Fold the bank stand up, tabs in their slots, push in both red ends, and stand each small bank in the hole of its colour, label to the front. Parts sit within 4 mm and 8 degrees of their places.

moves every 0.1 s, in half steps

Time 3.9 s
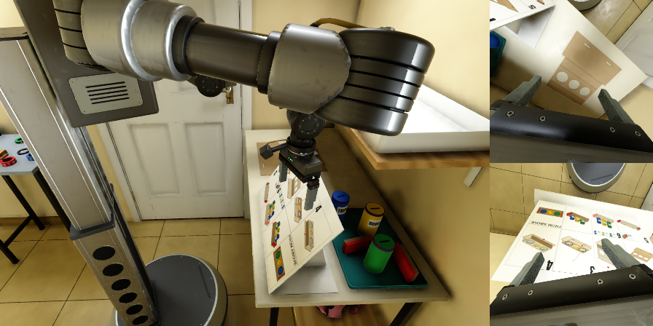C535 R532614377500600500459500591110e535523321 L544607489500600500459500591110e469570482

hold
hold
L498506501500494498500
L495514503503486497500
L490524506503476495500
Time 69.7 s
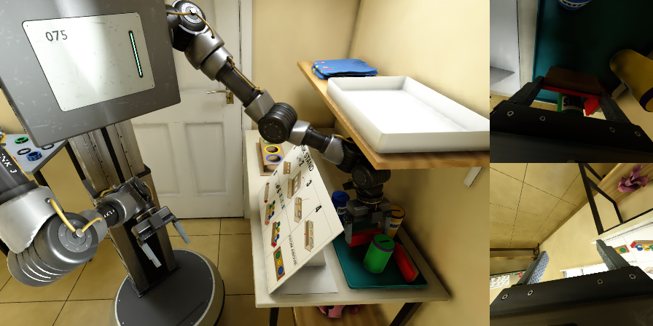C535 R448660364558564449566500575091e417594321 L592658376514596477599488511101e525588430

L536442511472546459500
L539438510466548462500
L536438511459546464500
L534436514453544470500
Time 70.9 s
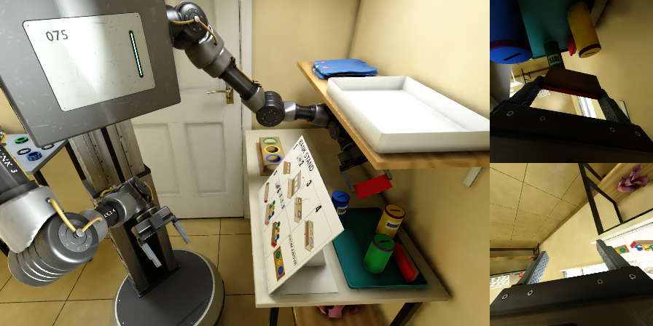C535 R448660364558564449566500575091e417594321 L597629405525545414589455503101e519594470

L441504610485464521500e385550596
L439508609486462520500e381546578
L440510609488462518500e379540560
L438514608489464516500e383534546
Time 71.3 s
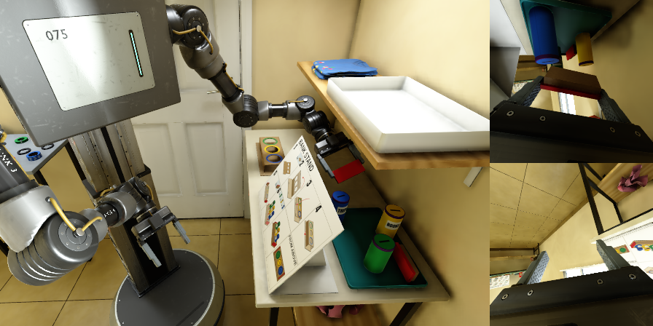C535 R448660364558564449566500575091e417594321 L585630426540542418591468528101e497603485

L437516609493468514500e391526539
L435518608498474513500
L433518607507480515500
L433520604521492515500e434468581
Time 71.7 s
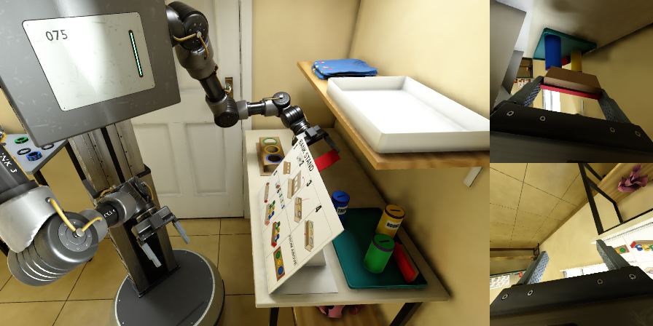C535 R448660364558564449566500575091e417594321 L572633447550545426586477545101e477606494

L435520598537504516500e462444600
L448518576550518515500e502422610
L462516552556528514500e536408603
L471514531559536509500e562402586
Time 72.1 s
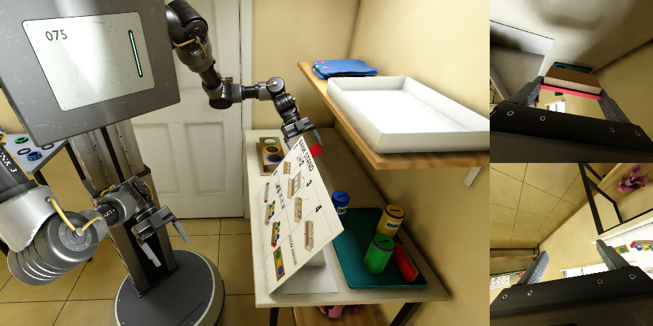C535 R447660364558564449566500575091e417594321 L562637462539570440592474530101e475592514

L474516523560538508500e571404566
L467524523561538506500e574412548
L457534527560532508500e571418534
L439554526550518515500e557440520
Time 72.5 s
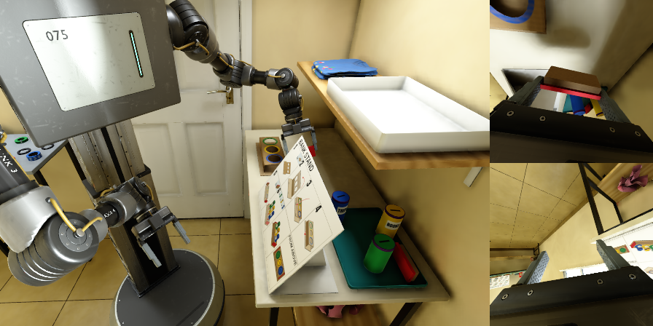C535 R448660364558564449566500575091e417594321 L555642467523591465596474496101e489575524

L420574525540502523500
L409590520524486529500
L412590515511476530500
L427582511502476526500
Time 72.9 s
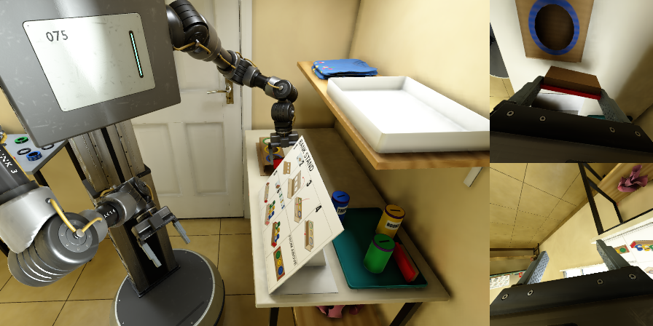C535 R448660364558564449566500575091e417594321 L540657471508598484600491497101e491575524

L447568507499482519500
L472540502
hold
hold
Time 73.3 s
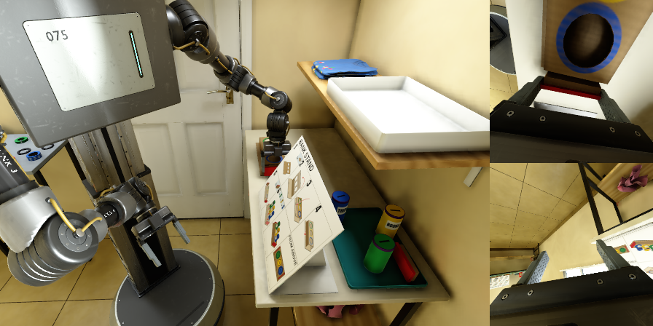C535 R448660364558564449566500575091e417594321 L532667472501599484600500505101e488579522

L500498500500500500500
hold
L500500500
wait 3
L501502506
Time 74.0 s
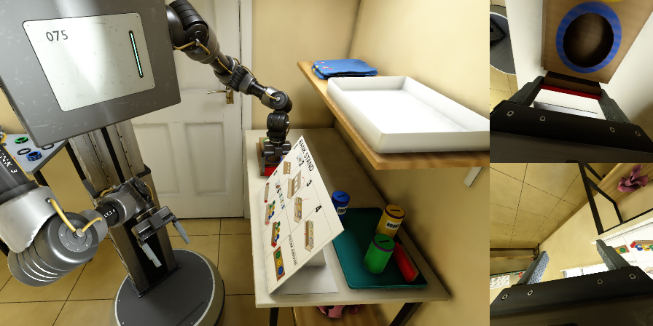C535 R448660364558564449566500575091e417594321 L532667472501599484600500505101e488579522

L502504511
L501506513501502503500
L500506510501502503509
L501504503500500500500
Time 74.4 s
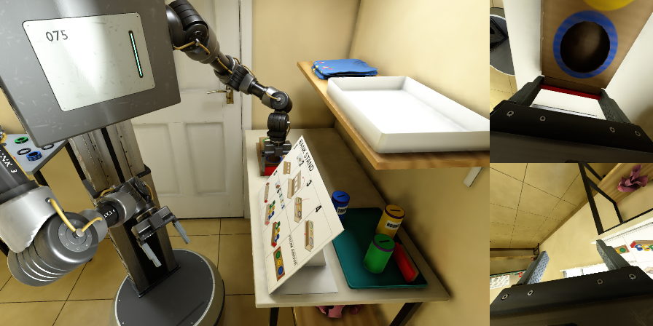C535 R448660364558564449566500575091e417594321 L533668474500599484600501504101e489579522

hold
hold
L499502502
L498512513
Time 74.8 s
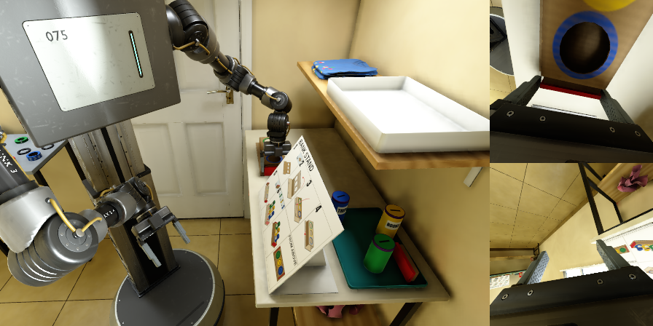C535 R448660364558564449566500575091e417594321 L533668474500599484600500505110e488579522

L499522523
L499518519
hold
hold
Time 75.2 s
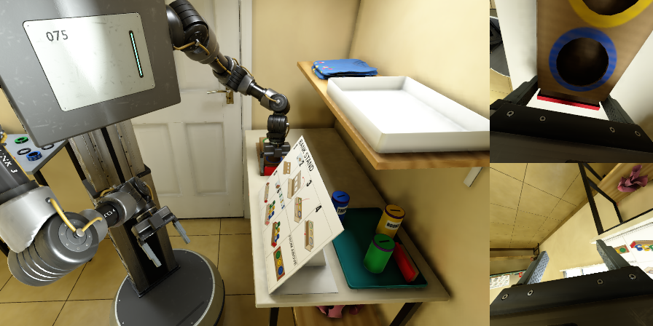C535 R448660364558564449566500575091e417594321 L533671477500599484600501505110e487579522

L500500500500502500497
L500500500
hold
L500500500500500500497
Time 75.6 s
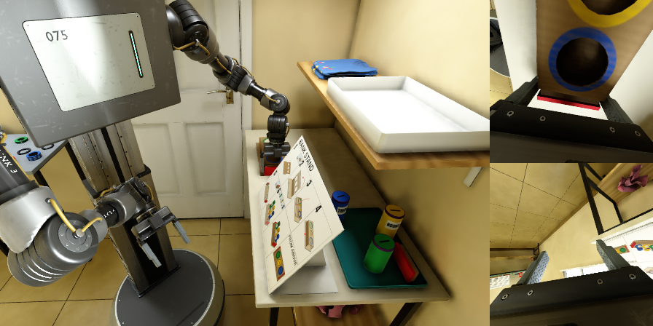C535 R448660364558564449566500575091e417594321 L533671478500599484600501504107e487579522

hold
L500498500501500498497
hold
hold
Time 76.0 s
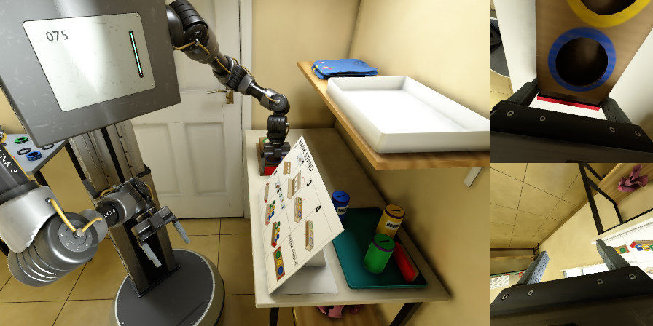C535 R448660364558564449566500575091e417594321 L533671478501599484600500504103e487579522

L500500500500500500507
hold
hold
hold
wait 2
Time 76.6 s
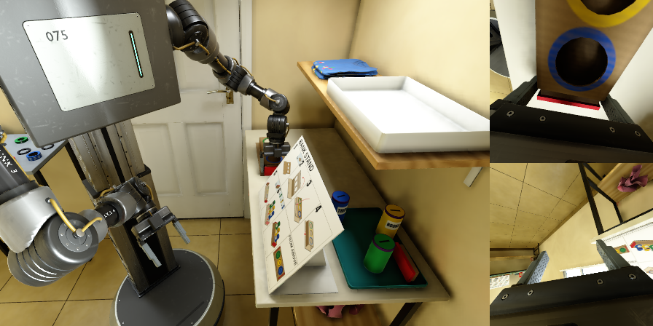C535 R448660364558564449566500575091e417594321 L533671478501599484600500504110e487579522

L500500461
L502500431502500501500
L503504439512500501500
L501508477525500503500
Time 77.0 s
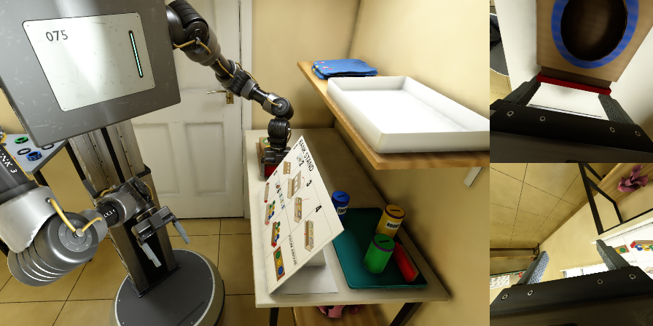C535 R448660364558564449566500575091e417594321 L533672468500599489600500504110e491583517

L498510499533500501500e549508464
L499508504533500501465e555500465
L500504507522500500500e544492479
L502500508509500501465
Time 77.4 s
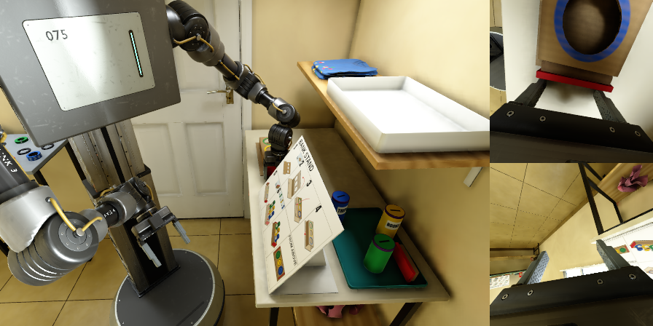C535 R448660364558564449566500575091e417594321 L533673469500600507600500504083e500583511

L498500520
L498500530
L497500537
L498500530
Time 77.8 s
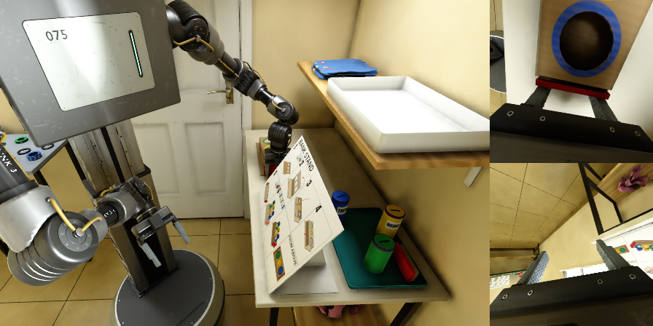C535 R448660364558564449566500575091e417594321 L533673474499600507600500504069e499581514

L499500519
hold
hold
hold
L499500494
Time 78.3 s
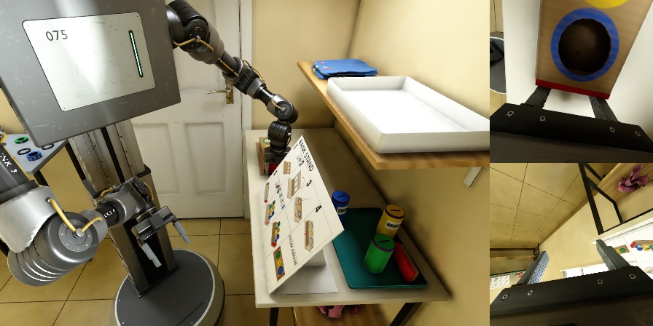C535 R448660364558564449566500575091e417594321 L533673476499600507600500504069e499580516

L498496489
L491476489e514480507
L480454498e523450526
L461450522e508434545
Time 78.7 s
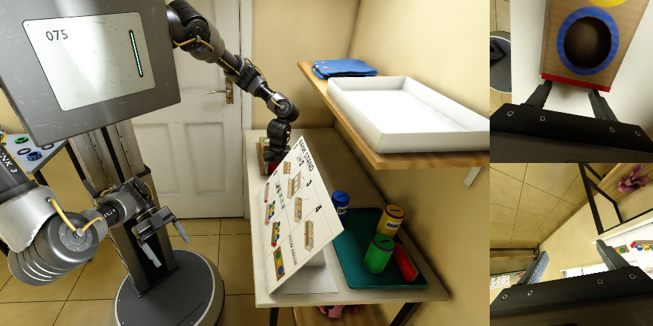C535 R448660364558564449566500575091e417594321 L531669475500600507600500504069e501576517

L443458544500500500500
L434466557
L437470556
L458480537
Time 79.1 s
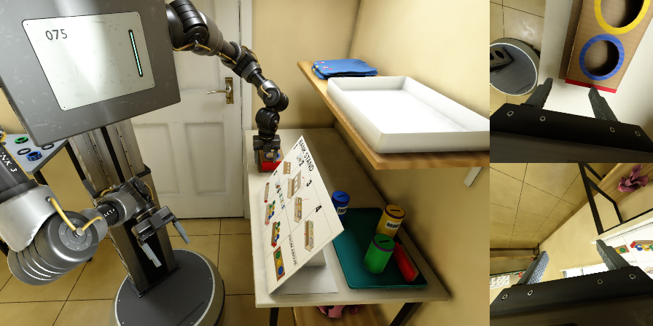C535 R448660364558564449566500575091e417594321 L520662484500600507600500504069e496564528

hold
hold
hold
hold
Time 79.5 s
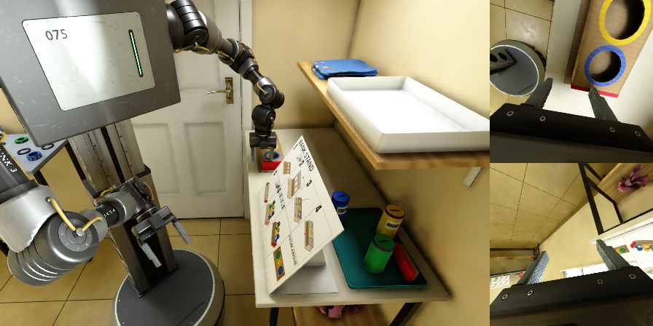C535 R448660364558564449566500575091e417594321 L518661486500600507600500504069e494562530

R500494500 L499494502
R500482500e500484500 L500482500e500486500
R500470500e500470500 L500470500e498472499
R498466499e501462503 L500464500e498466499
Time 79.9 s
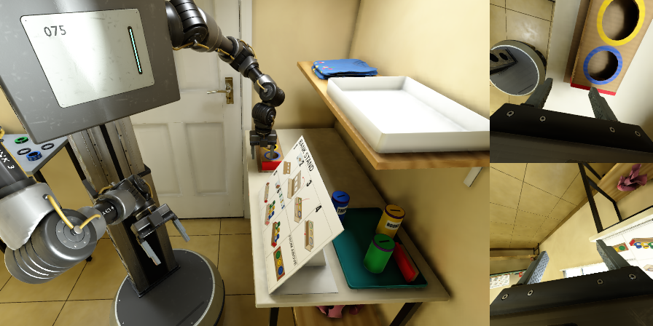C535 R448657364558564449566500575091e417591321 L518657486500600507600500504069e494559530

R498474499e499472502 L499474502e500472500
Re500486500 L500486500e500486500
hold
hold
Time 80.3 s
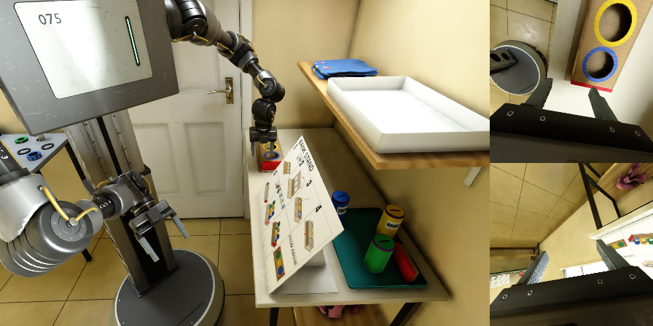C535 R447653364558564449566500575091e417587321 L518654486500600507600500504069e494556530

hold
hold
hold
B507500501
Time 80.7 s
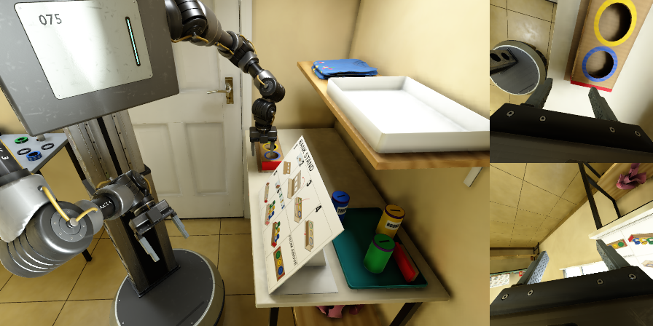C535 R448653364558564449566500575091e417587321 L518654486500600507600500504069e494556530

B521500503
B537500504
B548500504
B553500505
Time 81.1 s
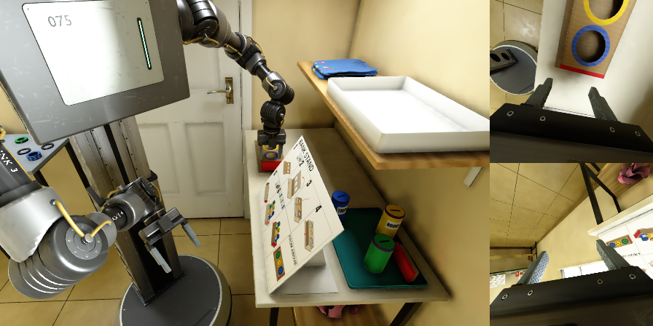C535 R460653353559564450565500576091e428587312 L528654477500600507600500506069e501556522

B550500505
B541500505
B526500504
hold
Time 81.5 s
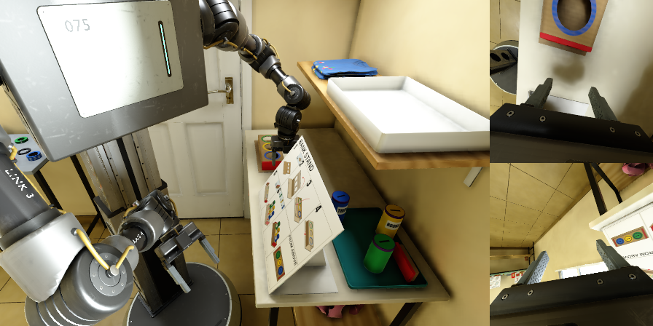C535 R472654343559564451564500577091e442587300 L538654467499600507600501507069e512556511

hold
hold
hold
hold
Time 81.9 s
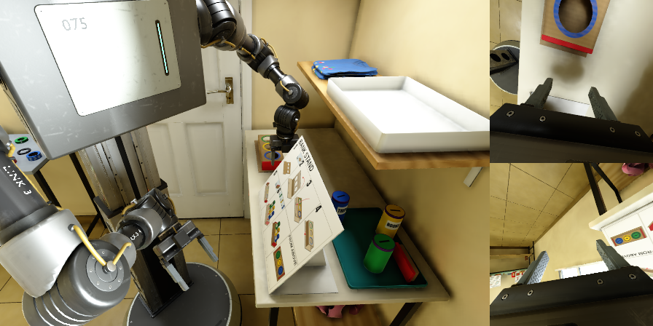C535 R471653344560564451564500577091e442587299 L538654468499600507600500507069e513556511

hold
R500500500
hold
hold
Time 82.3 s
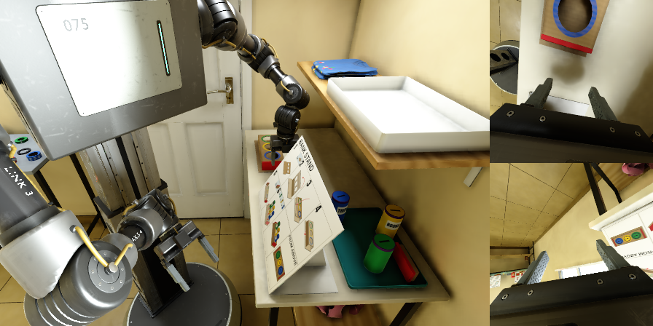C535 R472653344560564451564500577091e442587299 L538654468499600507600500507069e512556511

hold
hold
L513492499495488494511
L526484499488472486528
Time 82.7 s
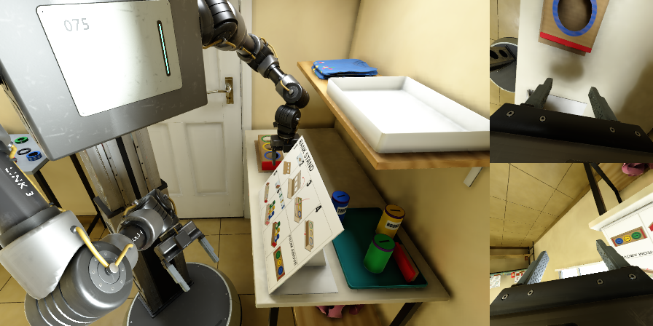C535 R472653343559564451564500577091e442587300 L539653468502600505599498512069e512555511

L539480501482456477500
L548480503480448473536
L558478508483440470500
L566476511484436471510
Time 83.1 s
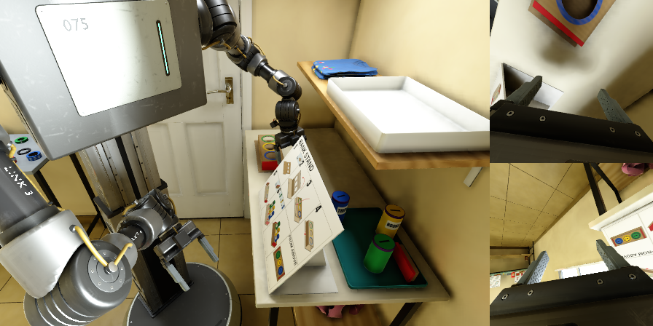C535 R471653344560564451564500577091e442587300 L548650468517599497589486543106e499556515

L569474514489436472500
L570474517492436474500
L571474518493438475500
L571476512495442476500
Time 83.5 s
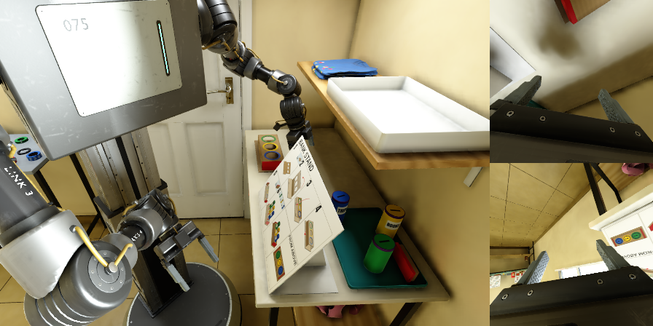C535 R472653343560564451564500577091e442587299 L563644472536593503555476580109e494561513

L573476492497454478500
L577478467497464478500
L581480438498478476500
L580484415498490476500
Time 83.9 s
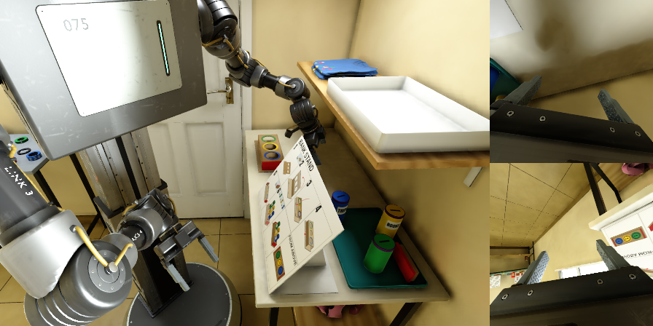C535 R472653344560564451564500577091e442587299 L578640464548587510532471590109e499570507

L578486398498500476500
L574490393497506478500
L568492391497512480500e555524456
L565492389496516482500e562514459
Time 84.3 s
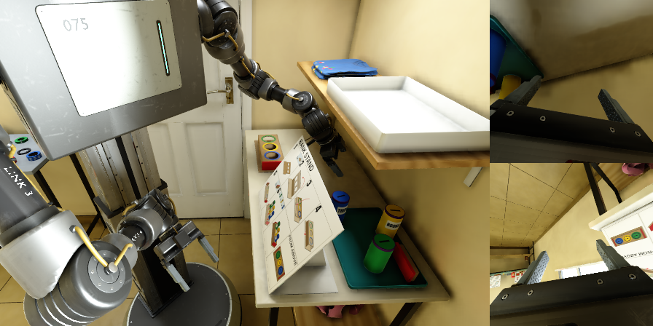C535 R472653343560564451564500577091e442587300 L591639447559580508531469590109e509578497

L563492385493520482500
L561494381493522482500
L558494381495524484500
L553496380493524485500
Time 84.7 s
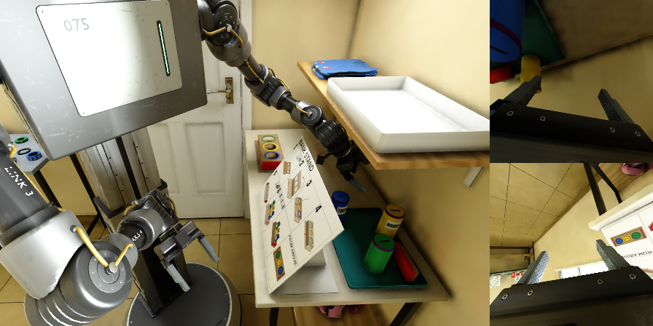C535 R472653343560564451564500577091e442587299 L604637421569572495540468586109e521581487

L552498379492524487500
L552498379491522488500
L550498378493520490500
L547502378493516492500
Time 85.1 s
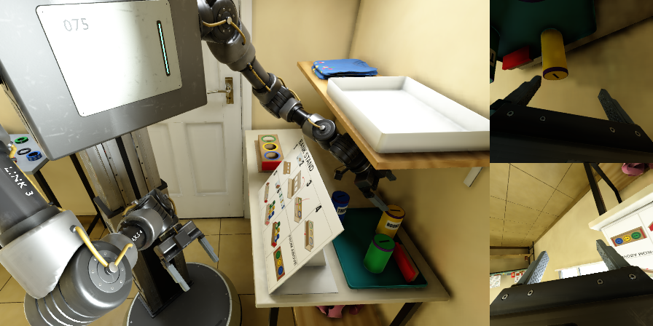C535 R472653344560564451564500577091e442587299 L615637398572567482549469581109e529587472

L543504378494512498500e539520400
L539508380498508503500
L529512383499498512500
L517520396503488520500
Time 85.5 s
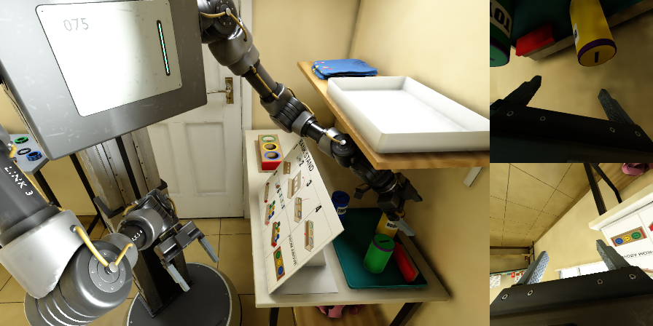C535 R472653343560564451564500577091e442587300 L622639378570568479552471581109e536590451

L499524417503476530500
L483526445504466538500
L467528471501456546500
L459530485497452548500
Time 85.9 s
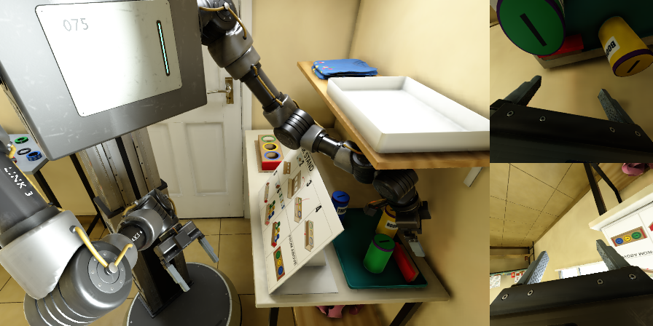C535 R472653343560564451564500577091e442587300 L620644366555583494539481590109e538592427

L458536489491450546500
L461544489488450543500
L471554489487454538500
L481556489486464529500
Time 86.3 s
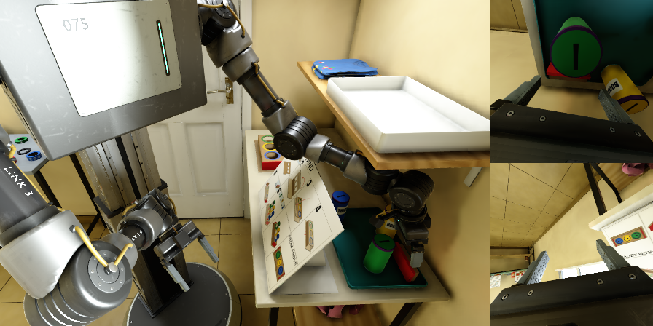C535 R472653343560564451564500577091e442587300 L612654363527596501508497600109e536591410

L490538493491478516500
hold
hold
L499500502500500500500
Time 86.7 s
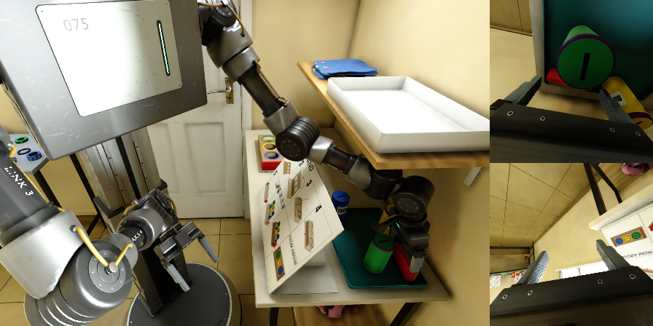C535 R472653344560564451564500577091e442587300 L611657363522598500502500600109e537589406

hold
hold
hold
L510524497
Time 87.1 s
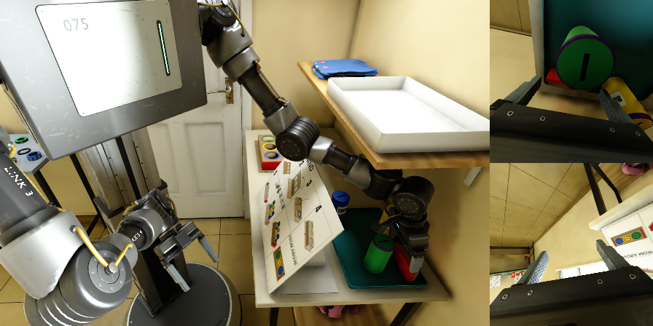C535 R472653343560564451564500577091e442587300 L611658363522598500502500600109e537589406

L516546495500502500500
L518556496
L514544498500502500497
L507526500
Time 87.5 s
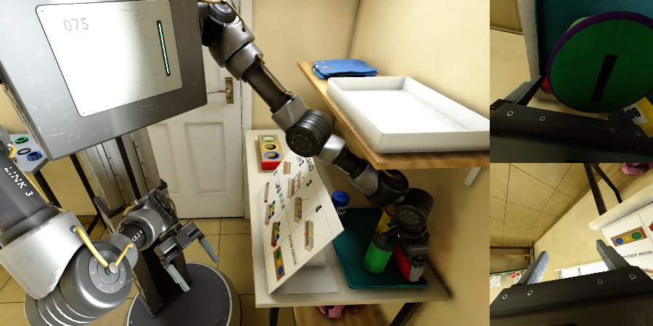C535 R472653343559564451564500577091e442587300 L615667362522598500502500600106e542581401

hold
L497500500500500500497
hold
L500500500500500500497
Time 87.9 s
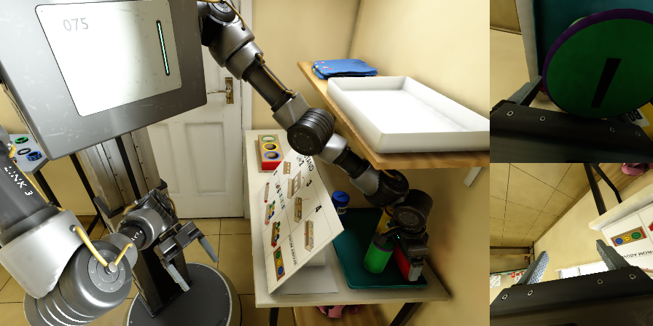C535 R472653344560564451564500577091e442587300 L614668362522598500502500600102e543580399

hold
L500500500
L500496500500500500497
L505472504502500494500
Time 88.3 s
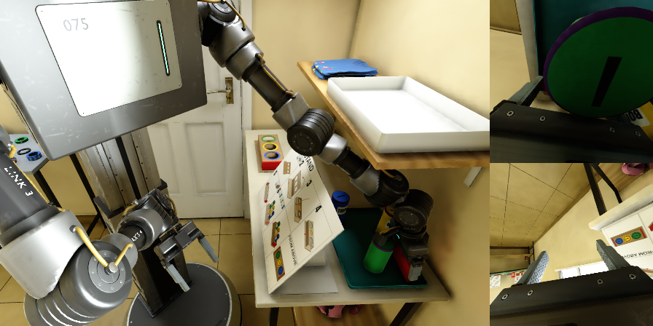C535 R472653343560564451564500577091e442587300 L615667362522598500503500600101e543580400

L512442507507504488500
L522416514516508472500
L534402518522510457500
L537402520524510448500
